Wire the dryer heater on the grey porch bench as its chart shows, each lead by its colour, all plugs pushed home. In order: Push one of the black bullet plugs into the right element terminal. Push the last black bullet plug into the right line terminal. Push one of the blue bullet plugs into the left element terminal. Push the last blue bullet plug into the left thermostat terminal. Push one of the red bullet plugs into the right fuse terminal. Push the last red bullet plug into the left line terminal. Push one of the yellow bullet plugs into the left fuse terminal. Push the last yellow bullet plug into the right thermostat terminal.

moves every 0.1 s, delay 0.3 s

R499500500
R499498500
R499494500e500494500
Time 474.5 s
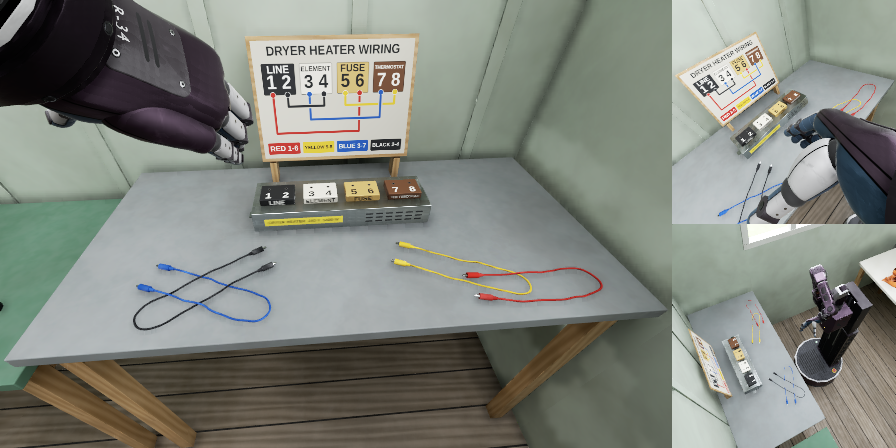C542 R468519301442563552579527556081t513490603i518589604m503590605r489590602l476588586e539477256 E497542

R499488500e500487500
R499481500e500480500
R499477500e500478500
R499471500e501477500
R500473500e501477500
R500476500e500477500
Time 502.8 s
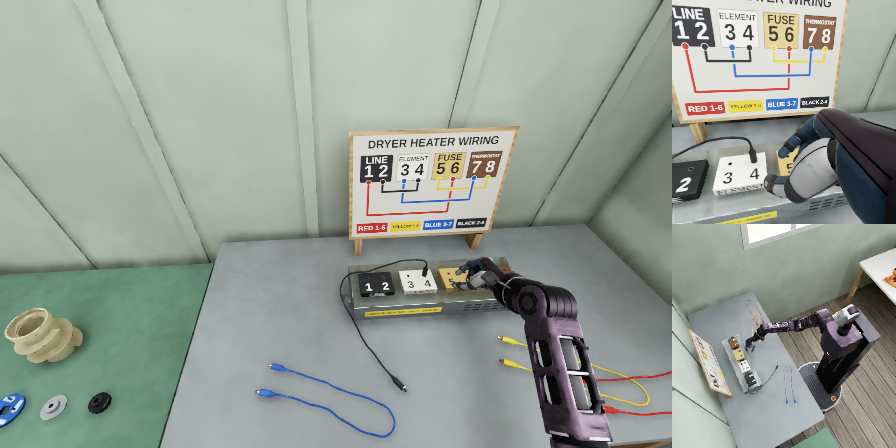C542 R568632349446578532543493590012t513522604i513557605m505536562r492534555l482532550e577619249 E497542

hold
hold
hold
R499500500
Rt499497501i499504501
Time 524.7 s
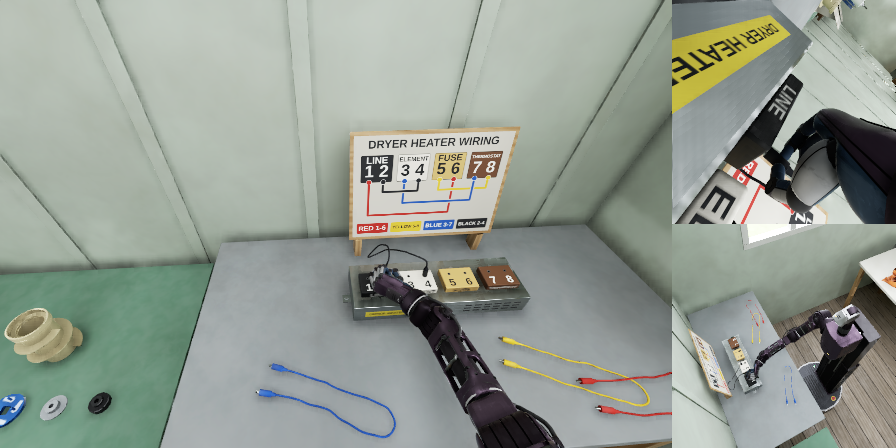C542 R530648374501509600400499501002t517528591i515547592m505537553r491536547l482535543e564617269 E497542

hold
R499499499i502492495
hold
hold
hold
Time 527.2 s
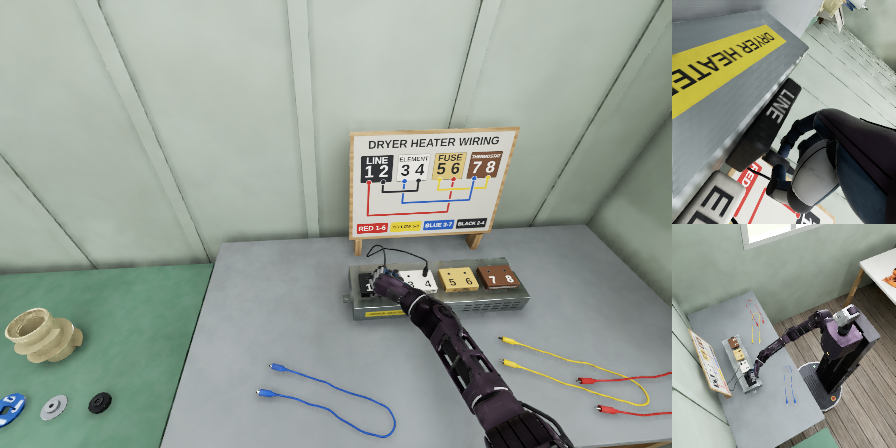C542 R530649373500512599400499500002t515528591i518547592m505537553r491536547l482535543e563618269 E497542

Rt505516491i502485489
Ri503485490
R498503500499500500500
hold
hold
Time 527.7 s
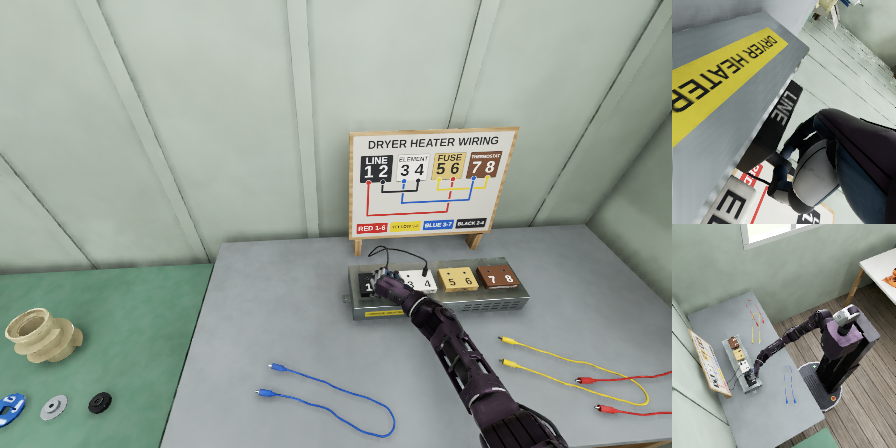C542 R531650373500511599400495501002t515528591i516547592m505537553r491536547l482535543e561618270 E497542

hold
R498504500t505518490i504483488
R498506500499500499500t505519489
R498508500i504483487
R498510500
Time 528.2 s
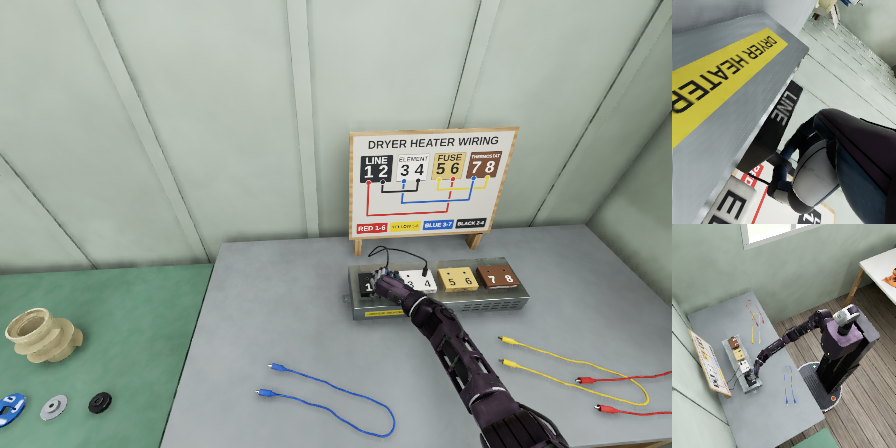C542 R531651373500512599400495501002t515528591i515547592m505537553r491536547l482535543e561618270 E497542

R499511500499500501500
R500511500499500502500
hold
hold
R499507500
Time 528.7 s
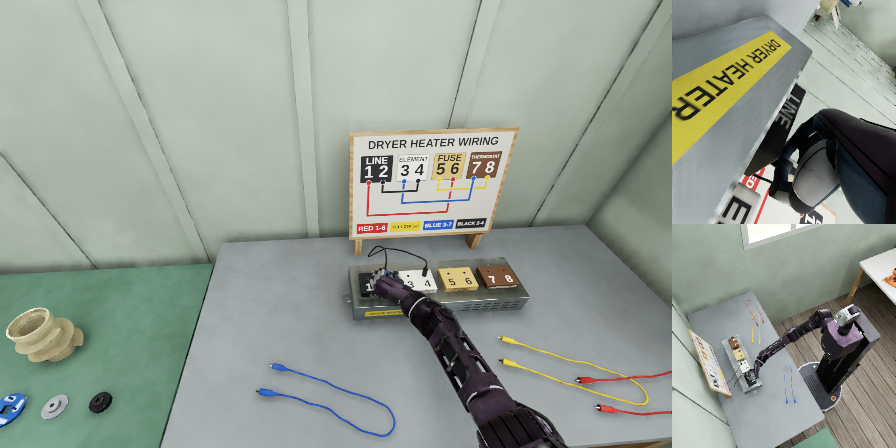C542 R531652374500512599400495501002t513529590i515548592m505537553r491536547l482535543e560618272 E497542

hold
hold
R499505500499500497500
R498502500499500495500
R497500500499500495500
R497500500499500496500t505514493i503486491
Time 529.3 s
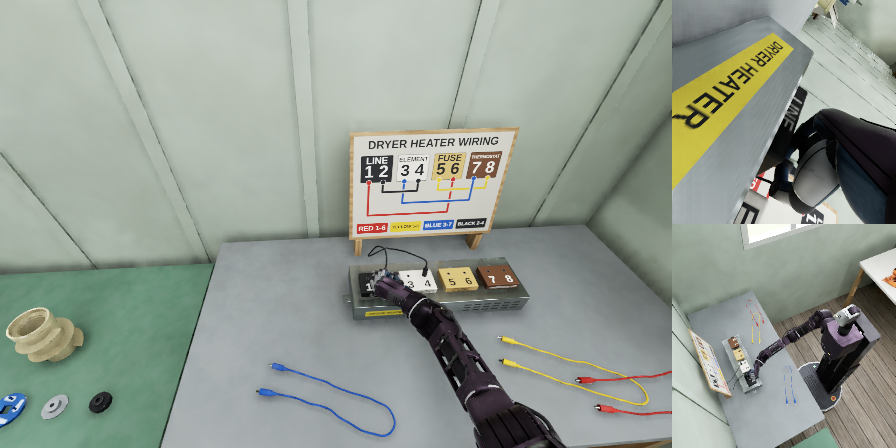C542 R531652374500512599400495500001t513529590i515548592m505537553r491536547l482535543e560618272 E497542

Rt501505498i501495497
Rt499499500i500501500
R498500500t499497500i500503500
Rt499495500i499505500
Rt500493501i499510500m500499504r500500503l500498502
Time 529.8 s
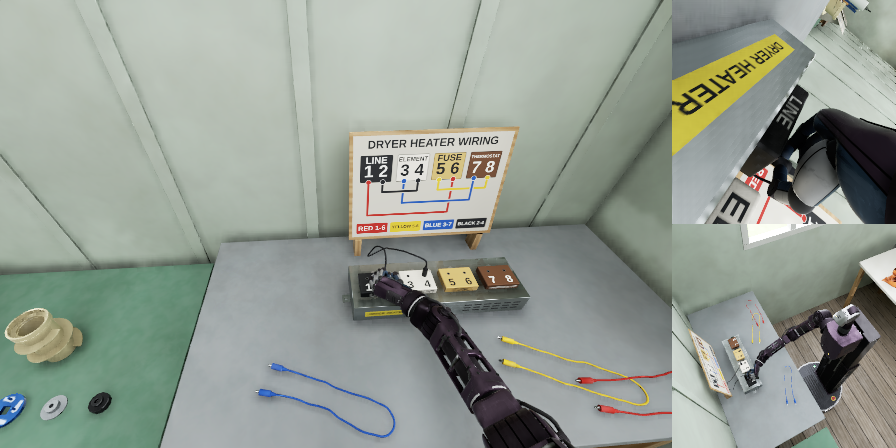C542 R530652373501514599400500500003t514527591i515548592m505537553r491536547l482535543e562617270 E497542

Rt501493500i499507499m500500505r500499503l501498503
Rt501499500m500500505r500498506l500499504
Rt501502500m500500505r500499504
R499500499m500500504r500500503l500500502
Rm500500503r500500502
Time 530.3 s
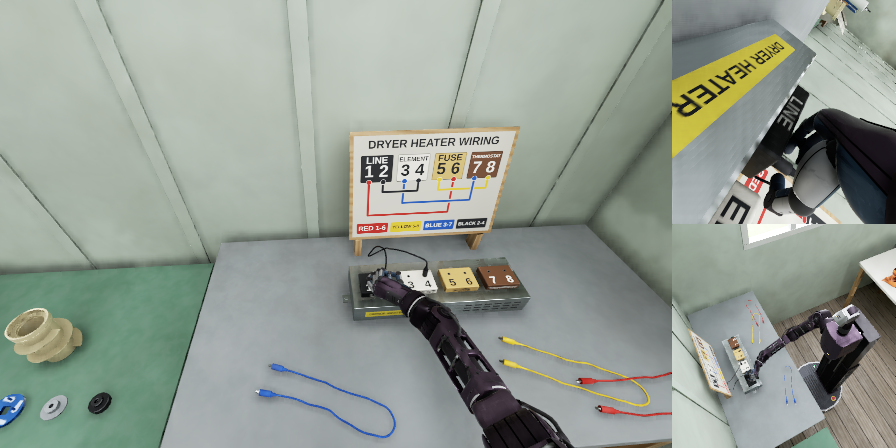C542 R530652373500514599400500500016t514519591i514557591m505537558r491534551l482533546e562617270 E497542

Rl500500501
Rl500500501
Rr500500501l500500501
R499495496l501500501
R499487488
R500480481498500500500
R499474478495500500500l500500501
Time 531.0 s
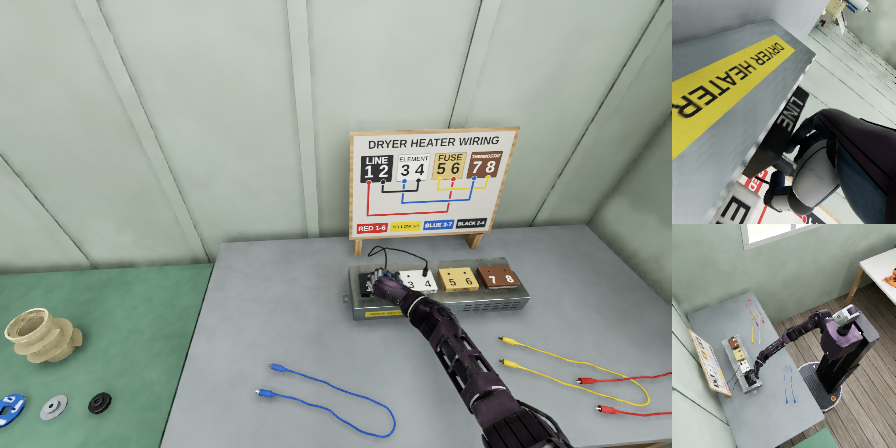C542 R530652373500514599400500500013t514522591i514557591m505537562r491534555l481533549e563617269 E497542

R497474481490500500500
R496478485484499500500
R496482489480500501500
R498486489479501501500
R496488488479502501500
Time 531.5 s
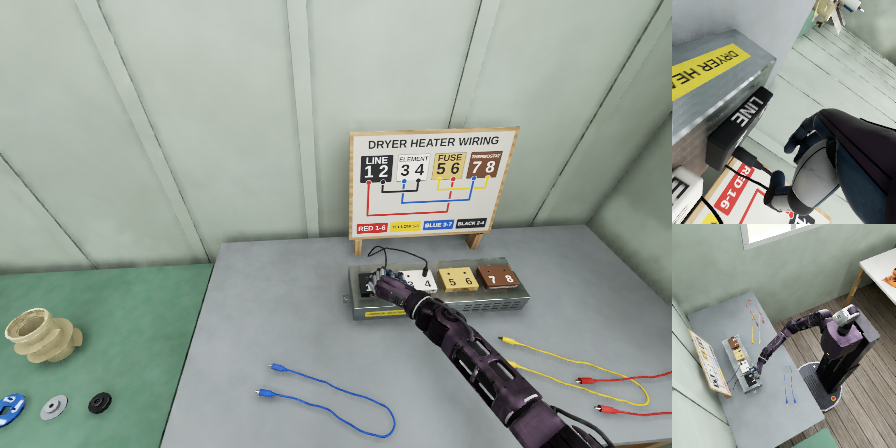C542 R530642365501523597400501501013t514522591i514557591m505537562r491534555l482533550e583607268 E497542

R493490487478502500500
R490492488478502500500
R488495488479503501500
R485496489479504502500
R484498489479504502500
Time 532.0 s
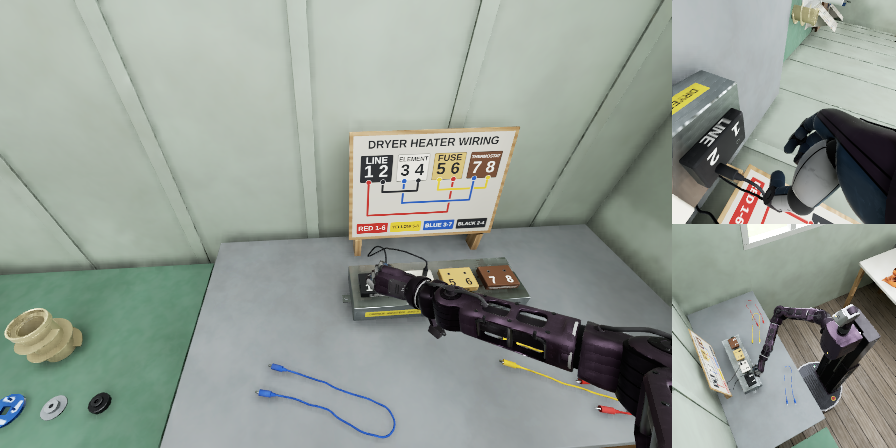C542 R528637358503555583400500504013t514522591i514557591m505537562r491534555l482533550e593578285 E497542

R483499489479505501500
R482501489479506502500
R482501489480507502500
R482502489481507503500
R482502489481508504500
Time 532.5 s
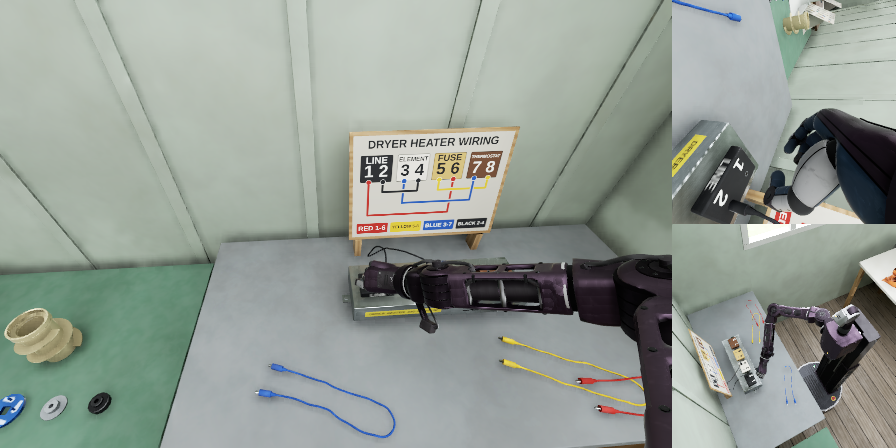C542 R521637352507581559401500511013t514522591i514557591m505537562r491534555l482533550e586561297 E497542

R482503489481509504500
R482504489482510505500
R481504488483511505500
R481504487484512506500
R481504488485513506500
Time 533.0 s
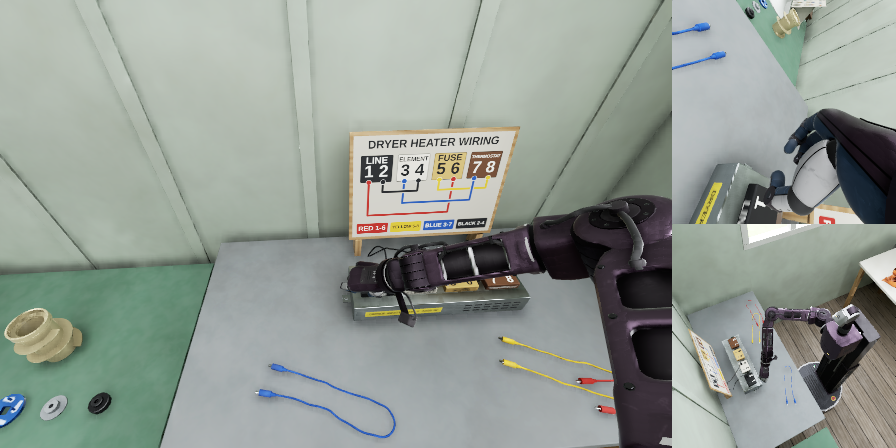C542 R513639346508595529403500525013t514522591i514557591m505537562r491534555l482533550e574551305 E497542

R482505487486514506500
R482505487486514506500
R482505487488515507500
R482505487489516508500
R483507487490517508500
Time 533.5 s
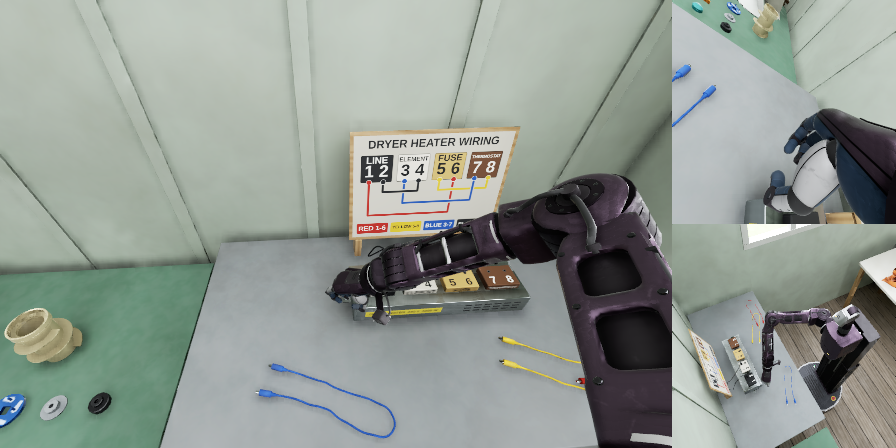C542 R504642339501600502411500546013t514522591i514557591m505537562r491534555l482533550e567552307 E497542

R483507487491517507500
R483508487493518507500
R483508488494518507500
R485509488495519507500
R485509488496519507500
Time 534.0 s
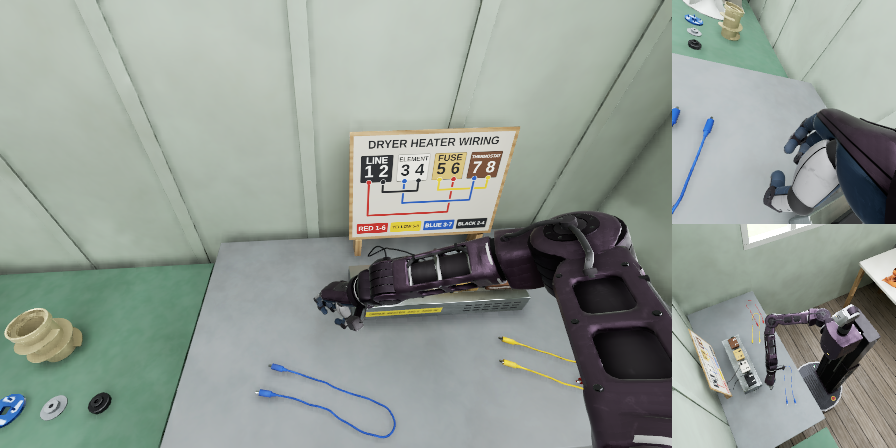C542 R495645333487598485427501568013t514522591i514557591m505537562r491534555l482533550e571567304 E497542

R486510488497520506500e500538484
R486511489498520506500e497535485
R486512489498520505500
R487513489499521505500
R488513489499521504500
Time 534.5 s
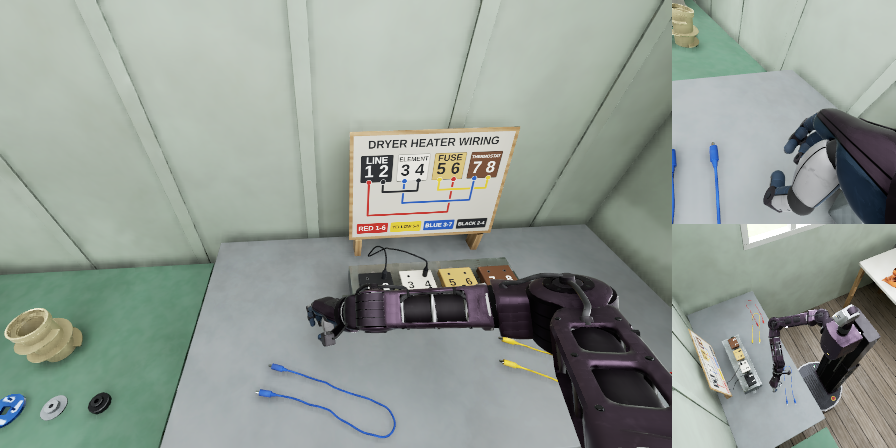C542 R488649327471594484453500588013t514522591i514557591m505537562r491534555l482533550e573585297 E497542

R489514490500521503500
R489514490500521503500
R490515491500521502500e482526484
R490514491500521501500e479523485
R490514492501521501500e477522485
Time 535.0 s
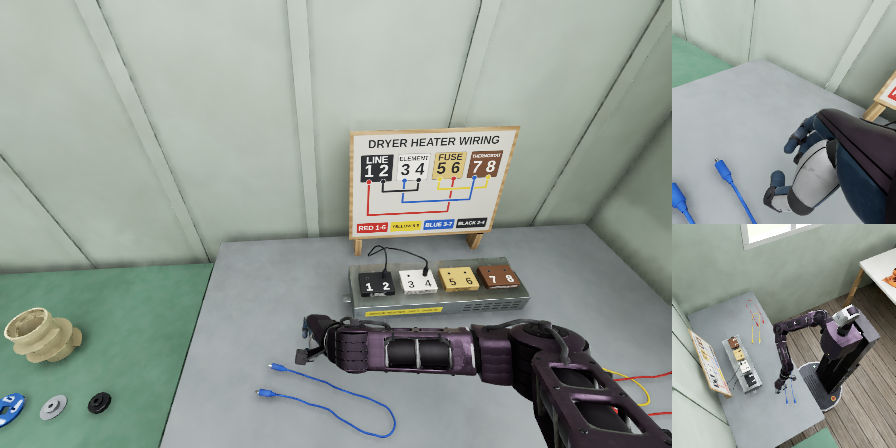C542 R482656323461592495487500599013t514522591i514557591m505537562r491534555l482533550e567601288 E497542

R490514491501518501500
R489515492500512500500
R491512493500507500500
hold
R498502498
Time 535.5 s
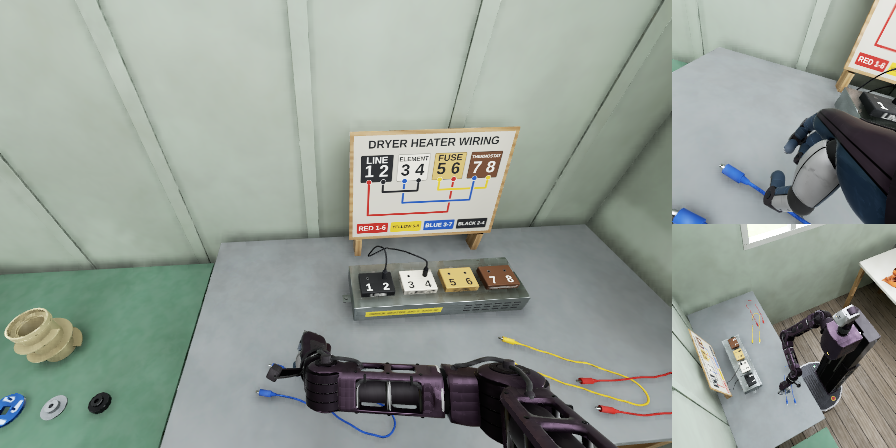C542 R478663319458591508520500598013t514522591i514557591m505537562r491534555l482533550e557612281 E497542

hold
hold
R489509503
R480517505
R476522505500499499500
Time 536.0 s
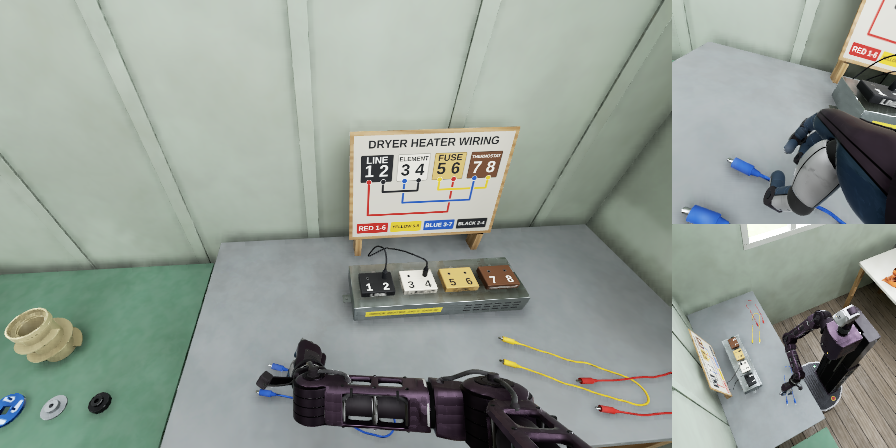C542 R476665318459591510524500597013t514522591i514557591m505537562r491534555l482533550e555613280 E497542

R480521504
R488518502
R495514501e490501499
R499509500
hold
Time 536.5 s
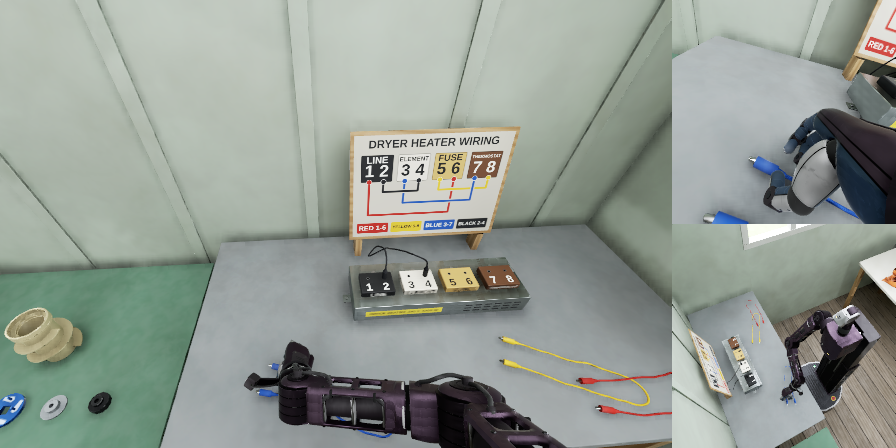C542 R468674320460591510523500597013t514522591i514557591m505537562r491534555l482533550e544616278 E497542

hold
Rt500505500i500496501
hold
Ri500495500
Ri501494500
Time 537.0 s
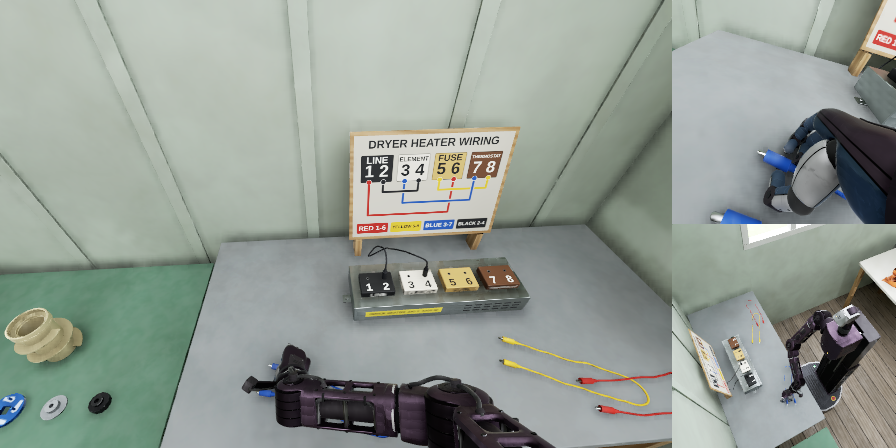C542 R468677320459591510523500597011t514523591i514557591m505537562r491534555l482533550e543616279 E497542

Ri501494500
Rt500501500i501495500
Rt500498499i500499499
Rt500501498i500497497m500500499r500500499l500500499
Rt501505497i501495496m500500497r500500497l500500498
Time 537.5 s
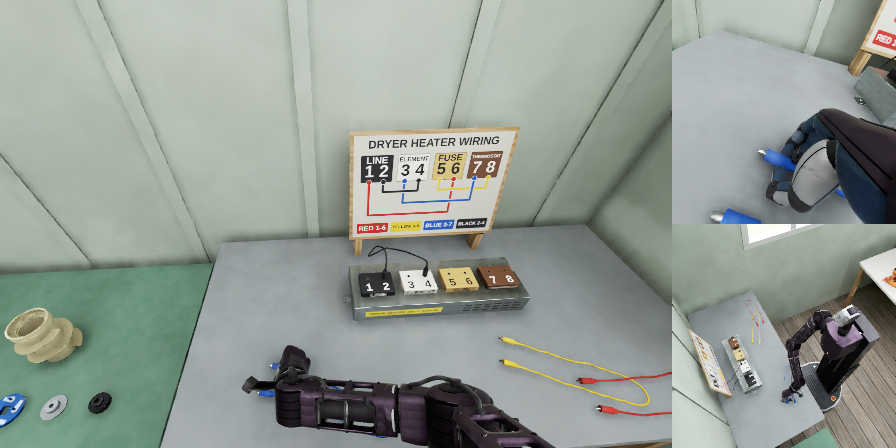C542 R468677320459591510523500597004t514527591i515549593m505537562r491534555l482533550e543616279 E497542

Rt501506497i501495497l501500498
Rt501506498i501495498m500500497l501501498
Rm500500497r500500498l501501498
Ri501494498r500500498
Rt501506498m500500497r500500498l500500498
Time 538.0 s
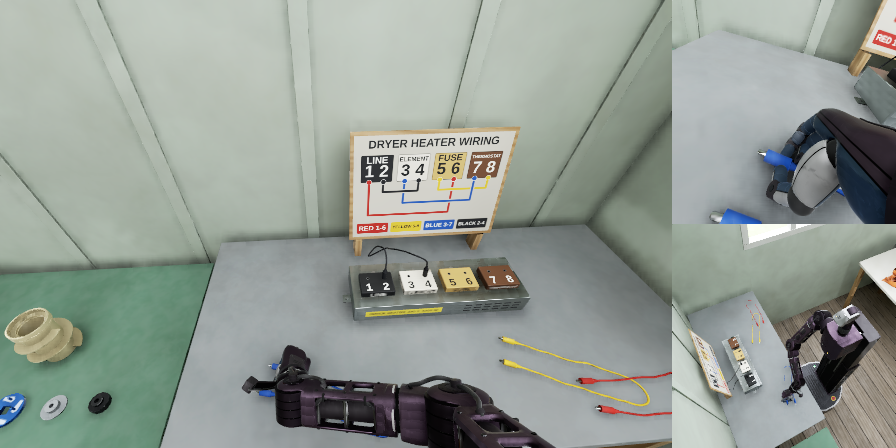C542 R468677320459591510523500597003t515527589i516548591m505537559r491534553l482534548e543616278 E497542

Rt501507498r500500498l500500498
hold
R505496502501499499500i501494497m500500498r500501498l500500498
R515489506502497497500
R523483510504495494500
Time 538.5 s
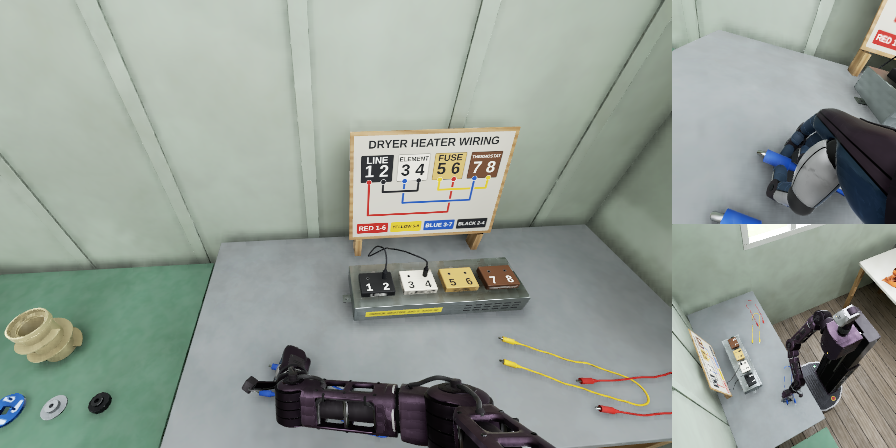C542 R468677320459591510523500597003t515527590i516548592m505537555r492534550l482534545e543616278 E497542

R525481511506491490500
R525481511509489487500m500501499r500501499l500501499e522484516
R524482511509488486500
R524482511509488485500
R523482510509488485500
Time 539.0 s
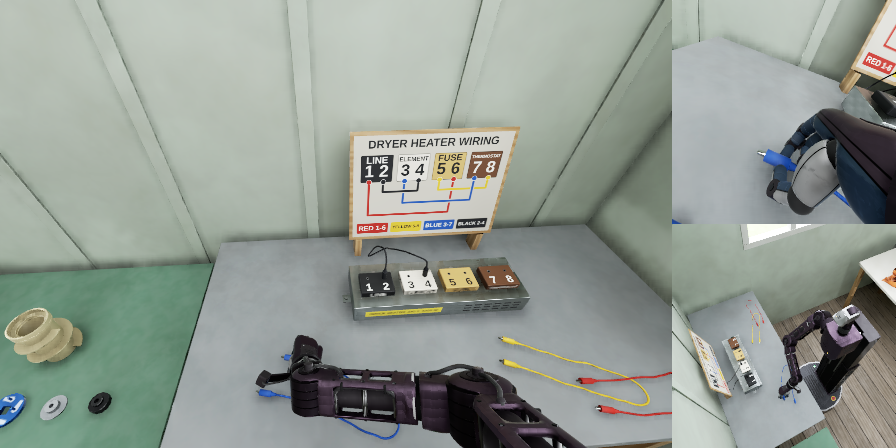C542 R478670325469594513511490599003t515527590i515548592m505537553r492535548l482534543e552611283 E497542

R524482510510488486500
R524483511509488486500
R524484511509488486500
R524484512509488485500e519480510
R524485512509488486500e519479509
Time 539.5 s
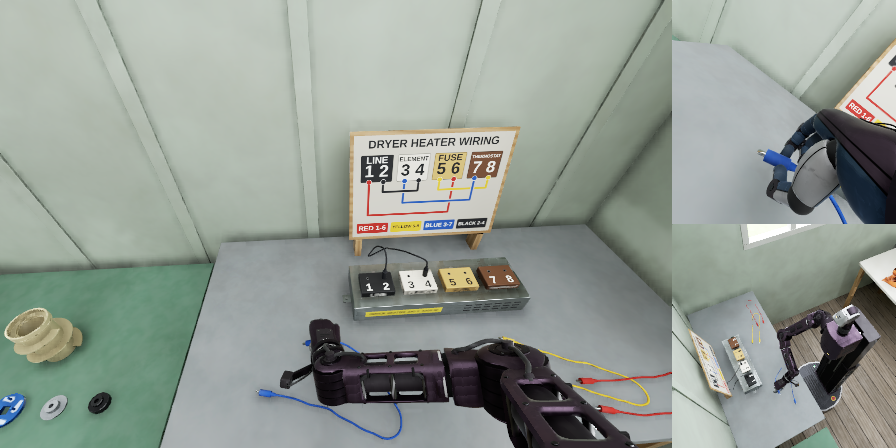C542 R490661331489596525487474596003t515527590i515548592m505538553r492536547l482535543e563603289 E497542

R524485513509488486500e519479507
R524486512509488486500e519480504
R524486513509488486500
R525487513509488486500
R525488514509488486500
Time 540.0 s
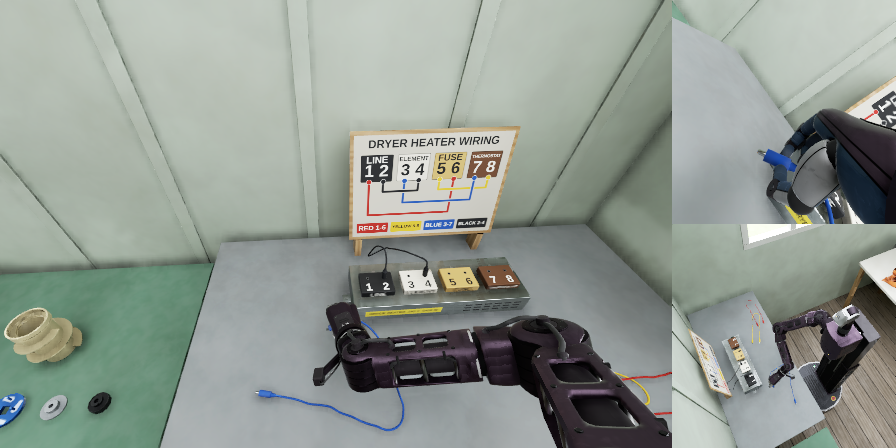C542 R503653337505592539460466585003t515527590i515548592m505538553r492536547l482535543e572593292 E497542

R525489514510488486500
R525489515509488486500
R525490515509488486500e516481499
R526490516509488486500e515481499
R526491516510488486500
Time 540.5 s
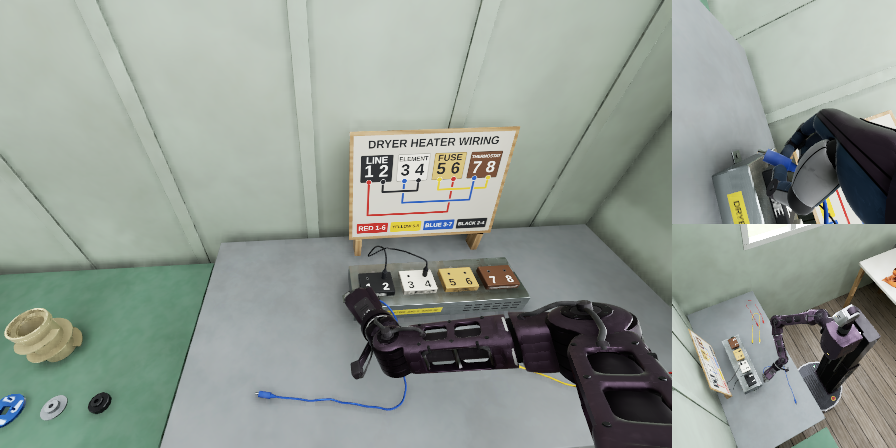C542 R516647345516582556436466569003t515527590i515548592m505538553r492536547l482535543e581585292 E497542

R526490516509489486500
R525491515509489486500
R525491516509488485500
R526493517510488485500
R526494518509488486500e509491495
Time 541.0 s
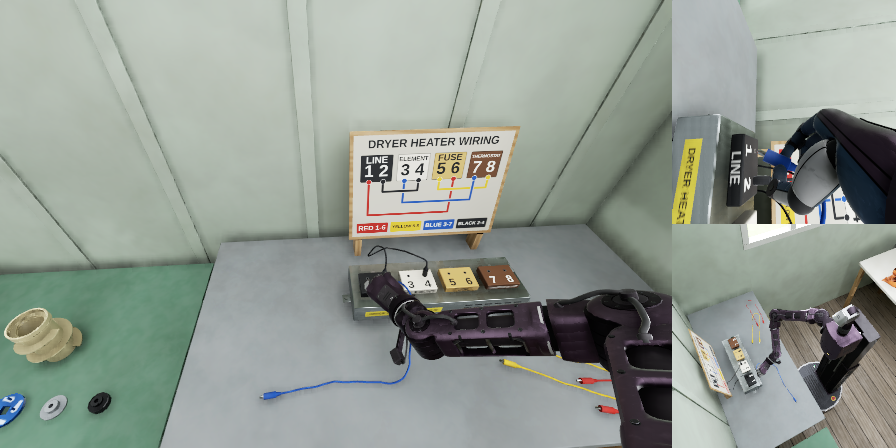C542 R529642354521567571417474549003t515527590i515548592m505538553r492536547l482535543e588577290 E497542

R525497519509488486500e506495496
R524499521509488486500e504498497
R521505522509489488500e498507500
R516513522507491490500e492512503
R511518521504494493500
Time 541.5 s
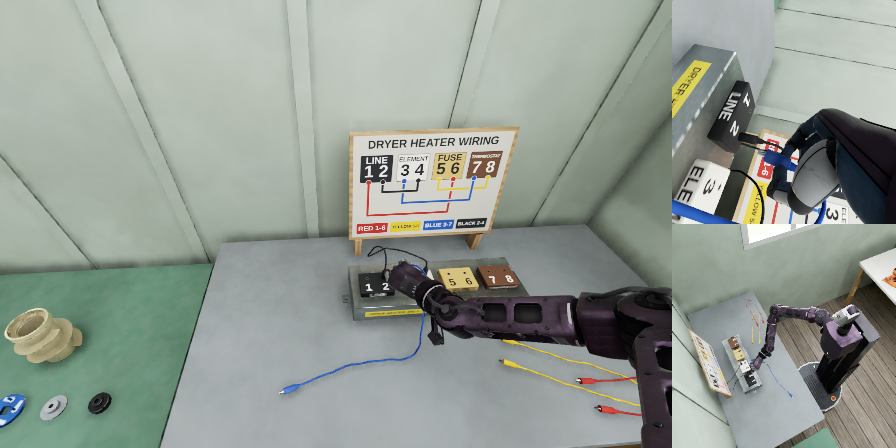C542 R542640364519549585404490527003t515527590i515548592m505538553r492536547l482535543e592574288 E497542

R506517518
R503512512
R500506506
hold
hold
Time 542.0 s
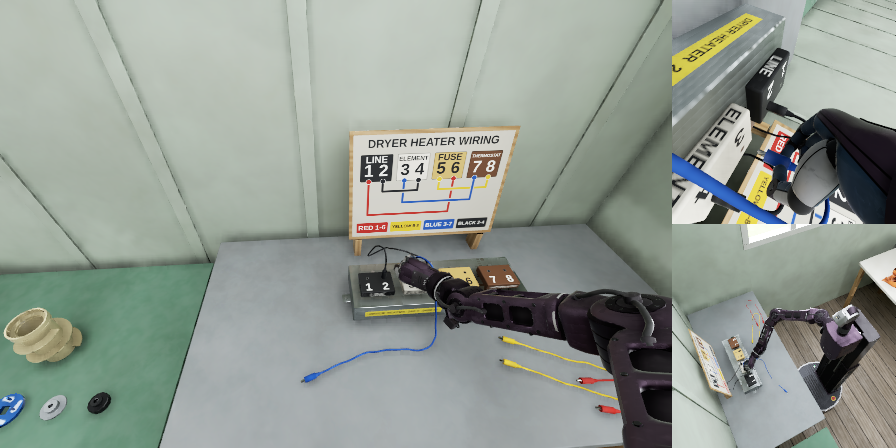C542 R547646374515542589402498518003t515527590i515548592m505538553r492536547l482535543e587579290 E497542

hold
R500501498501500499500
R500503497
R500504498
R500504499
R499504499
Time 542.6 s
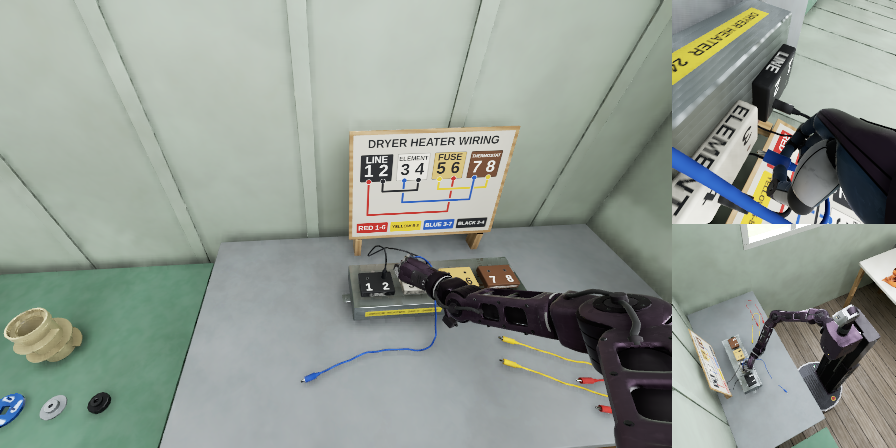C542 R548647375516541590402498518003t515527590i515548592m505538553r492536547l482535543e586580291 E497542

R499504499
hold
hold
hold
R499502499500500501500
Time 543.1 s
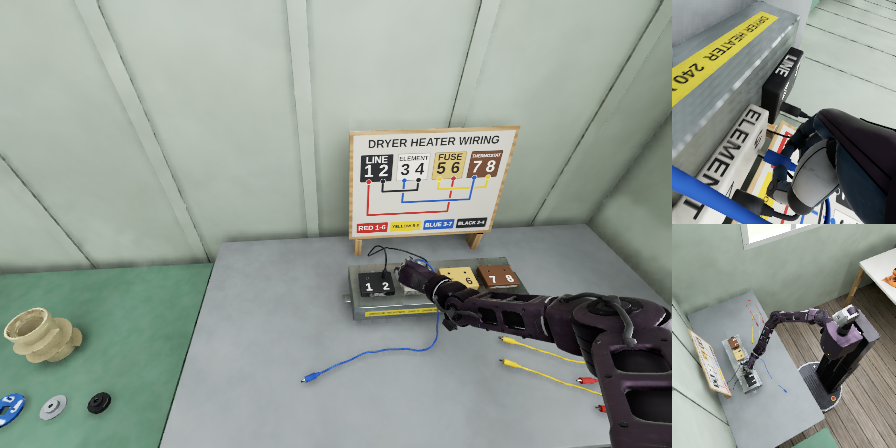C542 R548649374516541590402498518003t515527590i515548592m505538553r492536547l482535543e585581291 E497542

R500503499t501510495i502490494m500500501
R500505498500500502500t501514493i503486492
R500505498500500502500t502514493i503486491
Rt502514493i503485491
Rm500500499
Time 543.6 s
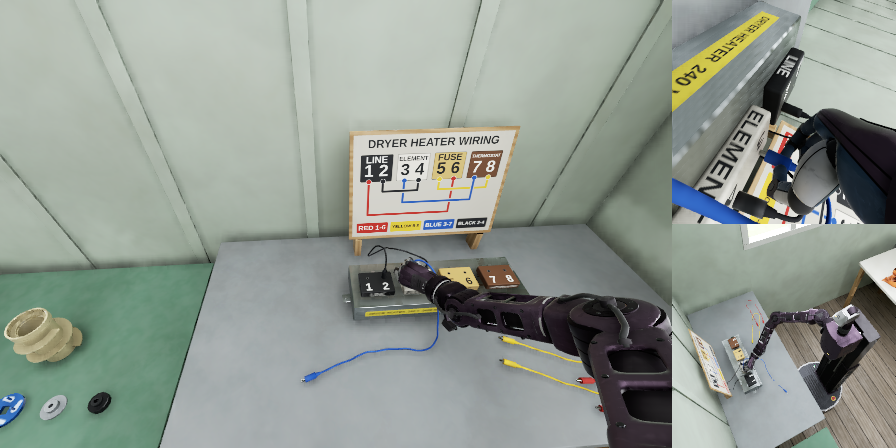C542 R548650375515541590402497518002t514528590i515548591m505538553r492536547l482535543e584582291 E497542

hold
hold
R501504500499500501500t503516492i503483489
R501506500498500502500
R501508500498500503500
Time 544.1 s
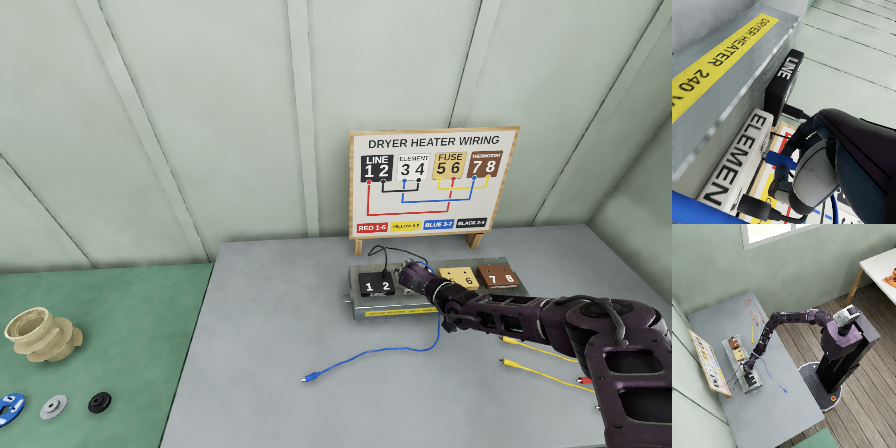C542 R548651374514541590402495518002t514529589i516548591m505538553r492536547l482535543e584583291 E497542

R502510500498500503500
R502511499499500503500
R502511499
hold
R501507499499500500500t506516492i504482488
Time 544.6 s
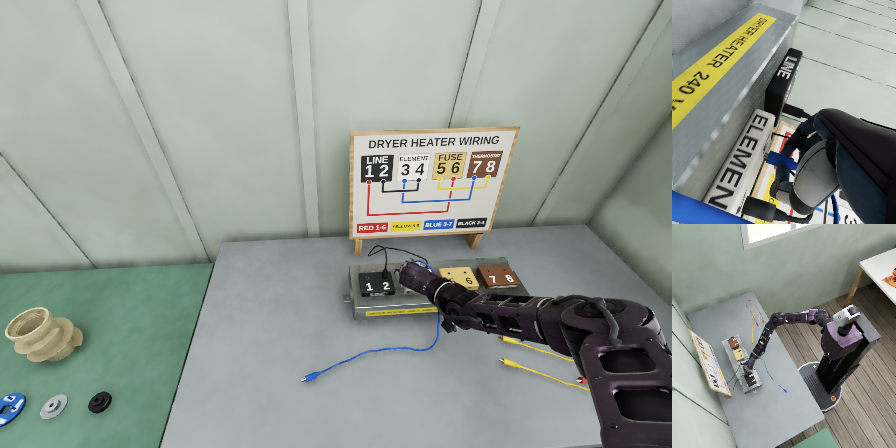C542 R548652375512543589402491518001t512529589i516548591m505538552r492536547l482535543e583584292 E497542

hold
Ri504482488
hold
R501505499499500498500
R501502499499500496500
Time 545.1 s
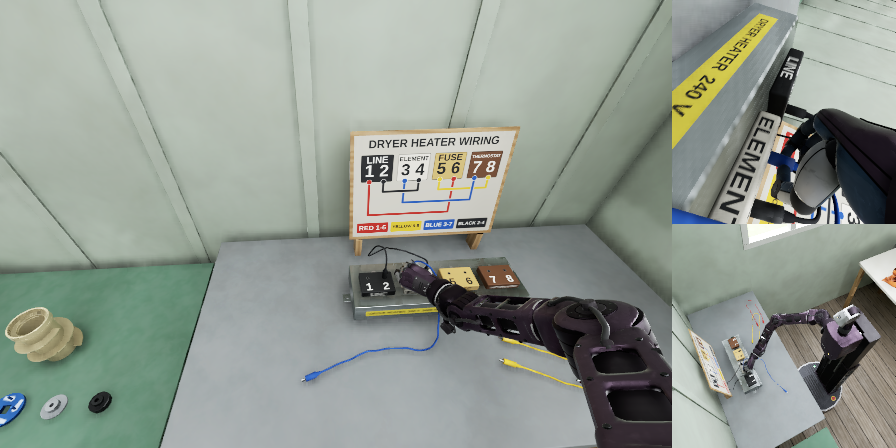C542 R548653375511544589402489518001t512529589i515548592m505538552r492536547l482535543e582584292 E497542

R500500499499500494500
R500500499499500495500
R499500499t503508496i502490495
R499500499499500498500t499500500i500499500
R500500499t499498500i500502500
Rt499496500i499504500
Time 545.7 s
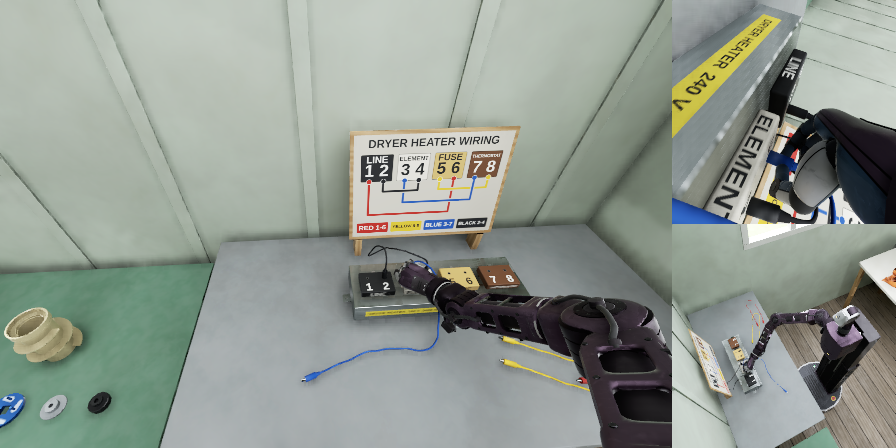C542 R548652375514544589402495518001t513529589i515548592m505538552r492536547l482535543e583583292 E497542

Rt500493500i499508499m500499502r500500501l500500501
Rt501495501i499507499m500500505r500499504l501498502
Rt502498501m500500505r500499503l500499503
Ri500501500m500500505r500499505l501498503
Ri500499500m500500504r500499504l500499504
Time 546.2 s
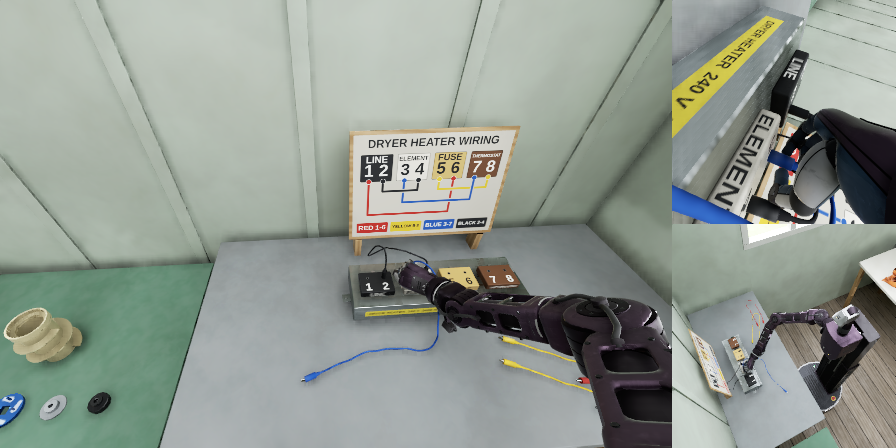C542 R548653374514545588402496518011t512523590i514555592m505537554r492536548l481535543e583583291 E497542

Rm500499504r500499504
Rr500500502l500500502
Rl501500502
Rm500500501
R499498498l500500501
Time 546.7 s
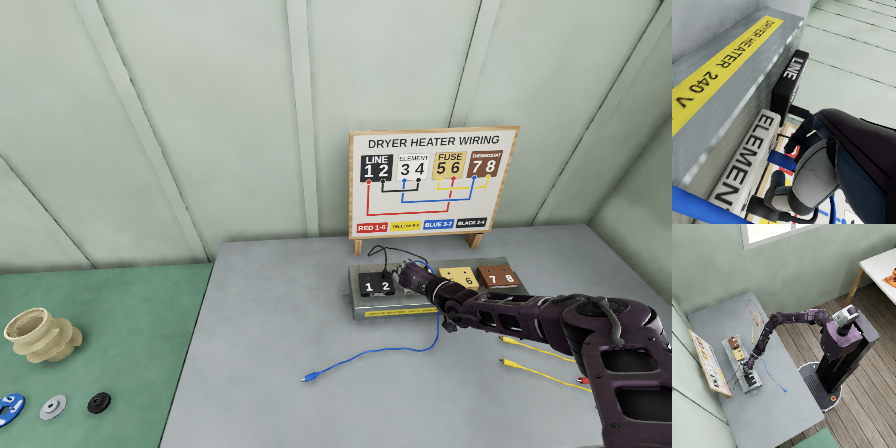C542 R548653375514545588402496518012t514522591i514557591m505537561r492534555l482533548e583583291 E497542

R498492494
R497483489
R497473482
R496466477
R495460472e529473483
R495460468e527470483
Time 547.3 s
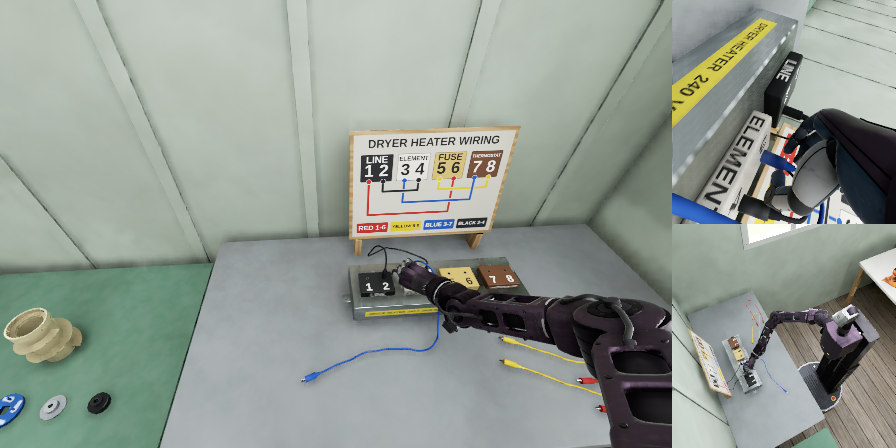C542 R548649372515545588402496518012t514522591i514557591m505536562r492534555l482532550e589579288 E497542

R497469460e525475480
R499483453e523485475
R501493452e519493475
R502499456e516497476
R502502463e512498481
